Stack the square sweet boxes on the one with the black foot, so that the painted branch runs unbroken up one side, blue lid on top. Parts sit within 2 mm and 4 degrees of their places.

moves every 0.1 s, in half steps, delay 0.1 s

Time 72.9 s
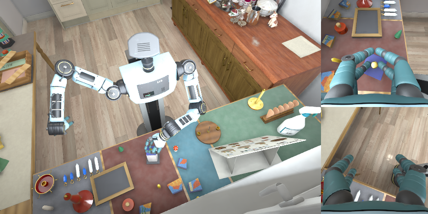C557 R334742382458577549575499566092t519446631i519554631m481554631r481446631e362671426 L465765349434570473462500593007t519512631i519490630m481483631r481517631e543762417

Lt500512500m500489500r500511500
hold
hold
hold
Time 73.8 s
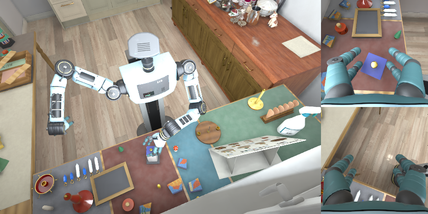C557 R334742382458577549575499566092t519446631i519554631m481554631r481446631e362671426 L465763349434570473462500593068t519543632i519459632m481459631r481541632e543762416

L531460573497512507500e529516531
L538476596496518509500e538528554
L541488610496526511500e544532566
L541492612497528513500
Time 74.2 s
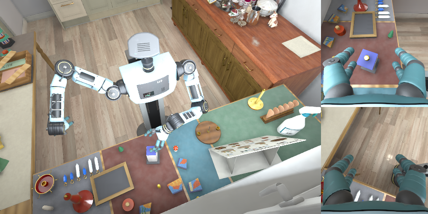C557 R334742382459577549575499566092t519446631i519554631m481554631r481446631e362671426 L469757359431568475467500594089t519553631i519448631m481447631r481553631e548763420

L537492599498526511500
L528490578500520508500
L518494549501514504500
L510496527
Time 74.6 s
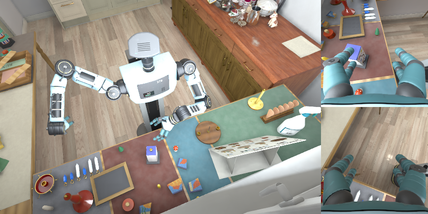C557 R334742382459577549576499566092t519446631i519554631m481554631r481446631e362671426 L475755375424563484480501598089t519553631i519447631m481447631r481553631e555767431

hold
hold
hold
hold
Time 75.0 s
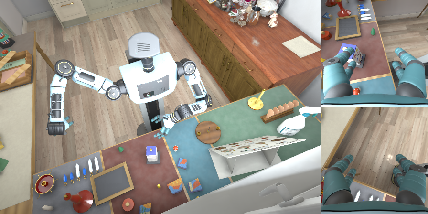C557 R334742382458577549575499566092t519446631i519554631m481554631r481446631e362671426 L476755378423563487483500599089t519553631i519447631m481447631r481553631e556767432

L497498484500498498500t500489500i500511500m500511500r500489500
L490494461501494496500
L482492432503492493500t500489500i500511500m500511500r500489500
L476488411502490491500t500489500i500511500m500511500r500489500e462468426
L473488399502488489500t500489500i500511500m500512500r500489500e455462421
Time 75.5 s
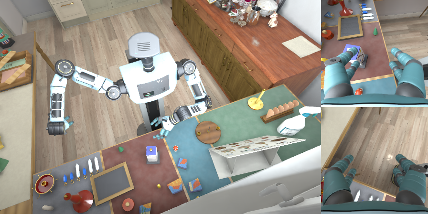C557 R334742382458577549575499566092t519446631i519554631m481554631r481446631e362671426 L475754373425565486481500598069t519542631i519457631m481457631r481544631e554766428

L473486399502488489500t500489500i500511500m500512500r500488500e454456424
L478488413500488490500t500488500i500512500m500512500r500488500
L482488432500490492500t500494500i500507500m500505500r500490500
L490492459t500495500i500506500m500506500r500494500
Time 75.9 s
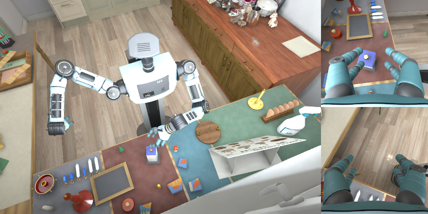C557 R334742381458577549575499566092t519446631i519554631m481554631r481446631e362671426 L470753356430569483475499597044t519529632i519469631m481469631r481531631e547759415

Lt500497499i500504499m500504499r500497499
Lt500493498i500509498m500509498r500493498
Lt500499500i500502500m500502500r500499500
hold
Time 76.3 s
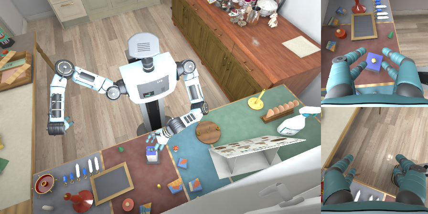C557 R334742382458577549575499566092t519446631i519554631m481554631r481446631e362671426 L469752351432571481473499596031t519523631i519475631m481475631r481524631e545756412

hold
L494514499498500500500i500499500r500501500
L487530497
L481546496
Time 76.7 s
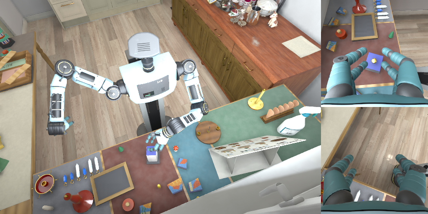C557 R334742382458577549575499566092t519446631i519554631m481554631r481446631e362671426 L468753350432571481473500596031t519524631i519476631m481476631r481524631e545756412

L481552496
L483550497
L487544499e488516511
L492532500
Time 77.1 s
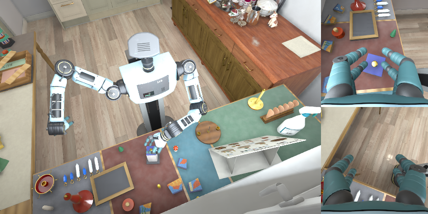C557 R334742382458577549575499566092t519446631i519554631m481554631r481446631e362671426 L465761349432571481473500596031t519524631i519476631m481476631r481524631e544759413

L496520503
L500510502
hold
hold
